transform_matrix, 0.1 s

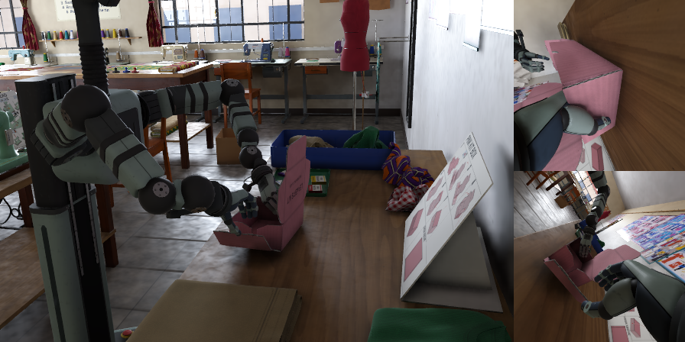R 532 -241 136, 21 37 -90, 8 91 40, 39, tips 13 15 104, 18 66 105, 3 67 105, -10 67 102. L 552 101 29, 73 7 -68, -5 100 4, 4, tips 15 -38 103, 17 -54 104, 4 -55 104, -11 -55 102. Base. Camera 869 -1232 577, -27 92 -29, 96 27 -4
right matrix: -0.974 0.084 0.210 0.532 0.159 0.914 0.373 -0.241 -0.161 0.396 -0.904 0.136; gripper: 0.039; thumb: 0.013 0.015 0.104; index: 0.018 0.066 0.105; middle: 0.003 0.067 0.105; ring: -0.010 0.067 0.102
left matrix: -0.681 -0.053 0.730 0.552 -0.004 0.998 0.069 0.101 -0.732 0.044 -0.680 0.029; gripper: 0.004; thumb: 0.015 -0.038 0.103; index: 0.017 -0.054 0.104; middle: 0.004 -0.055 0.104; ring: -0.011 -0.055 0.102
base: 0.000 0.000 0.000

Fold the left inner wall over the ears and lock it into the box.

right matrix: -0.974 0.083 0.213 0.531 0.163 0.904 0.395 -0.262 -0.160 0.419 -0.894 0.119; gripper: 0.041; thumb: 0.013 0.013 0.104; middle: 0.003 0.066 0.105
left matrix: -0.678 -0.052 0.733 0.551 -0.002 0.998 0.070 0.102 -0.735 0.046 -0.677 0.025; gripper: 0.000; thumb: 0.016 -0.064 0.088; index: 0.017 -0.044 0.100; middle: 0.003 -0.050 0.103; ring: -0.010 -0.050 0.101
